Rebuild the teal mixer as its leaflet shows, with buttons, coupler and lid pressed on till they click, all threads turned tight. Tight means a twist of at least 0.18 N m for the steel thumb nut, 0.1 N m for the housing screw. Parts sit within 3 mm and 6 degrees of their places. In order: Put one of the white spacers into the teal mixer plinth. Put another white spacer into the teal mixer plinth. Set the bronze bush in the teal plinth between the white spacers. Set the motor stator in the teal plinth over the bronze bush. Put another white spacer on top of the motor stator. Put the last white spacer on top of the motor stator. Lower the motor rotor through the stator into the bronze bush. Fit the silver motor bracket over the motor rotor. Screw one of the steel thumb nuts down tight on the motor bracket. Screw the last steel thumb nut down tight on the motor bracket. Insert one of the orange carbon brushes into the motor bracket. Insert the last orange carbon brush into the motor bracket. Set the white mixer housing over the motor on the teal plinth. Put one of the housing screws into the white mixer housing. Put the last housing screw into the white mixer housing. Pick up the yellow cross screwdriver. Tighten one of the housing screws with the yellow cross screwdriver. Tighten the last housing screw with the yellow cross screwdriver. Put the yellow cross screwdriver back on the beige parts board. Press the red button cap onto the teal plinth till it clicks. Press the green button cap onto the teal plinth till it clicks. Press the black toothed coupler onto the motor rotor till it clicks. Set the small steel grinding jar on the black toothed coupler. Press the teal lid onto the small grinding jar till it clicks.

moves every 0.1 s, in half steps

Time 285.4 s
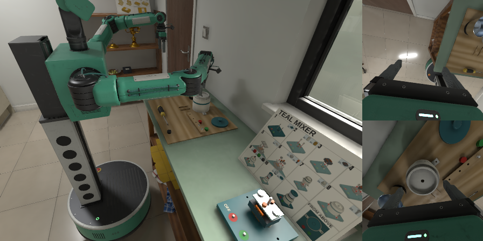C535 R540629516500600500473500404109e513576427 L469587606500600499534499406110e376546611

hold
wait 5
R498498495
R499500493
hold
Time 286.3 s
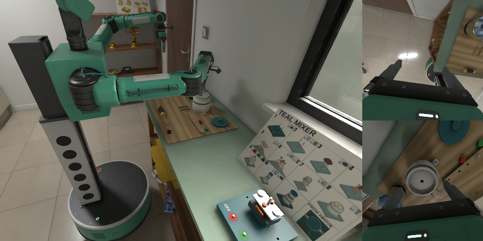C535 R540629516500600500473500404109e513576426 L469587606500600499534499406110e376546611

R499498497
hold
hold
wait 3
R502514496500498500500
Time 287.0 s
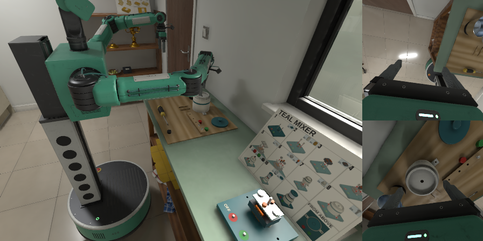C535 R540629516500600500474500404109e513576426 L469587606500600499534499406110e376546611

R504530497
R504534497
R501528498
R499514497
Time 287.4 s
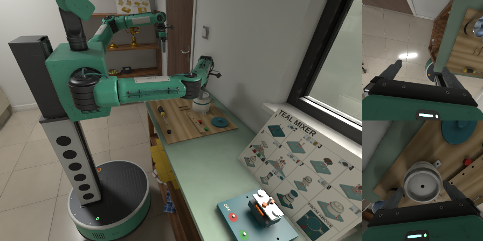C535 R541636516500600500474500403109e513580427 L469587606500600499534499406110e376546611

R497504496
hold
hold
R499498497500500500478
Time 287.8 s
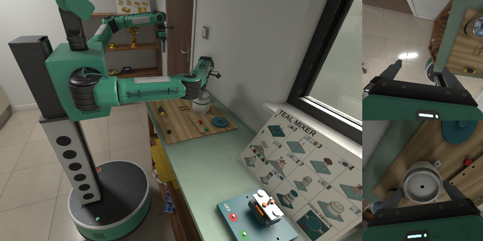C535 R541637516500600500474500403109e513580427 L469587606500600499534499406110e376546611

hold
hold
hold
R499494497
R499480497
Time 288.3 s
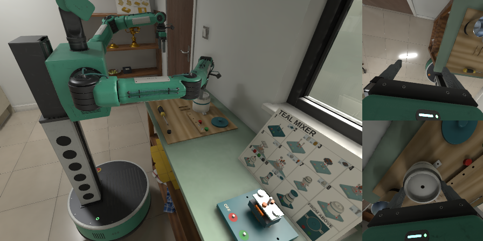C535 R541636516500600499474500403093e513580427 L469587606500600499534499406110e376546611

R497464496
R496462498
R497466496
R499480497
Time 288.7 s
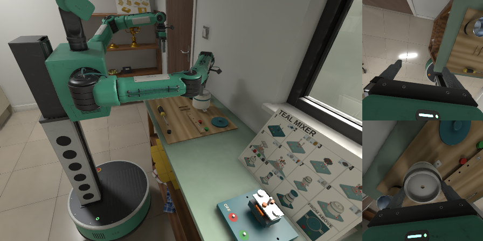C535 R541629516500600500474500403093e513577427 L469587606500600499534499406110e376546611

R499492497
hold
hold
hold
R505490476
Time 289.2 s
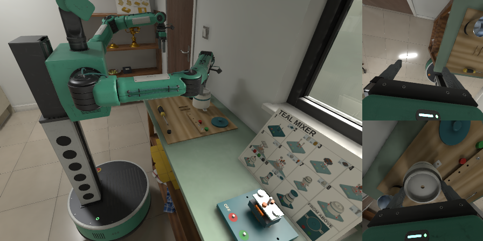C535 R541629515500600499474500403093e513577427 L469587606500600499534499406110e376546611

R513482451e510488458
R522478424500498500500e513486433
R527478406e514494422
R529480401e510496416
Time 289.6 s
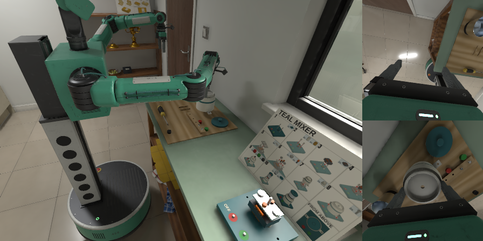C535 R546625498501600500475500403093e516575412 L469587606500600499534499406110e376546611

R529480401500498500500e507494419
R529480401e502494419
R530480399499498502500e499496421
R528480398499498502500e495494424 Le507500499
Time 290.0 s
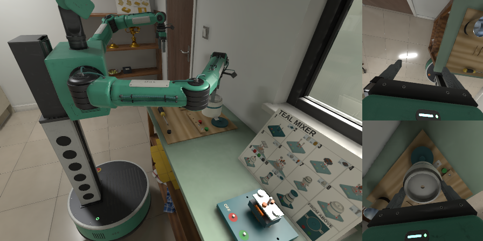C535 R553621476500600500477500403093e517573393 L469587606500600499534499406110e376545612

R528482398500498500500e491494424
R529480401500498500500e491498433
R529478401500498500500e489494437
R527482402500498500500
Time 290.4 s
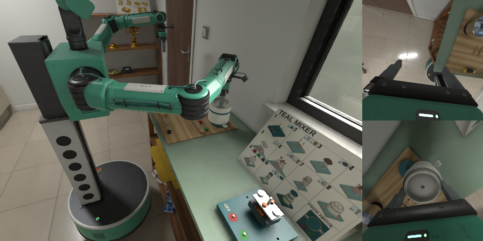C535 R559618454500600500479500402093e514571376 L469587606500600499534499406110e376546611

R527484406500498500500
R522482424
R516486441
R511492461
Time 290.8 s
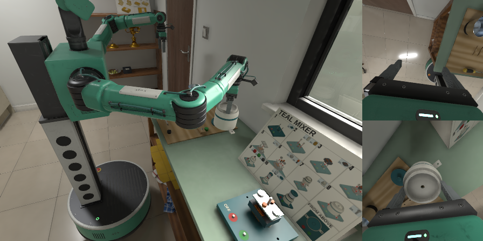C535 R564615439500600500479500402093e511571365 L469587606500600499534499406110e376546611

R505494476
R501496489
R499496497500498500500
R498498499
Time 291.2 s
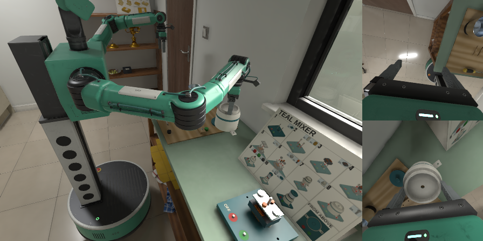C535 R565614437500600500480500402093e510571363 L469587606500600499534499406110e376546611

hold
hold
hold
B499497500
B495489500
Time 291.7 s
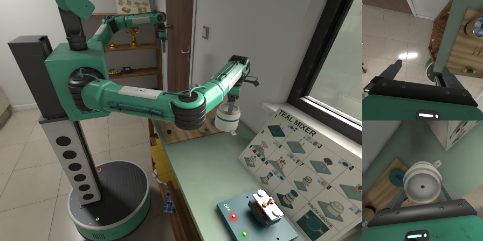C535 R565614437500600499480499402093e510572362 L469588606500600499534499406110e376546611

B489477501
B484465501
B480456501
B477449501
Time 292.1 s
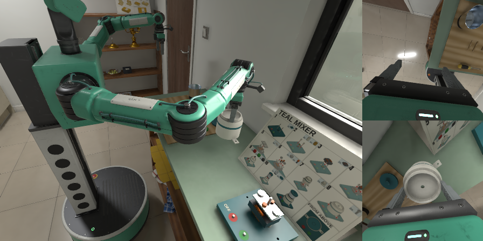C535 R563614418500600500480500402093e509572347 L467587587500600499535499406110e375546595

B475445501
B475444501
B476447501
B478452500
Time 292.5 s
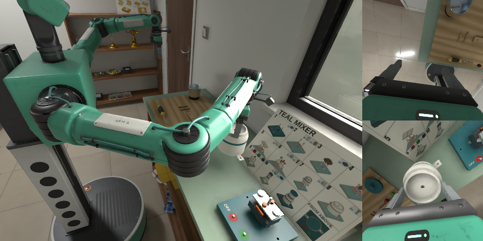C535 R562614393500600500481500402093e508572321 L465587561500600499535499406110e372546569

B481459500
B485468501
B490479501
B496491500
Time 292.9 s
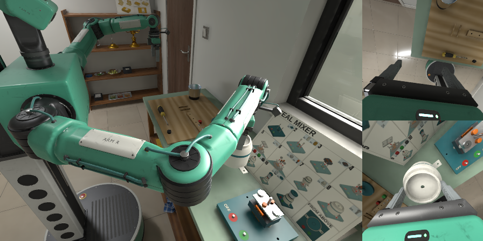C535 R561615379500600500481500402093e507572306 L463587547500600500535500406110e371546553

hold
hold
hold
hold
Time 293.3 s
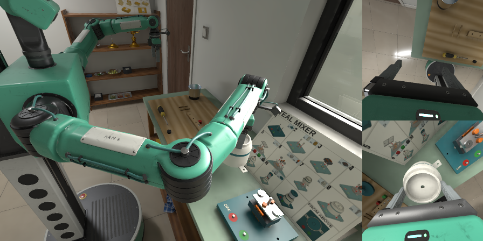C535 R561614380500600499481499402093e507572305 L464588548500600499535499406110e371546553

hold
hold
hold
hold
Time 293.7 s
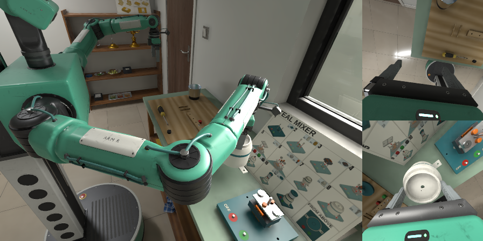C535 R561614380500600500481500402093e506572305 L464587548500600499535499406110e371546552

hold
R501474489
R505452476
R513448446
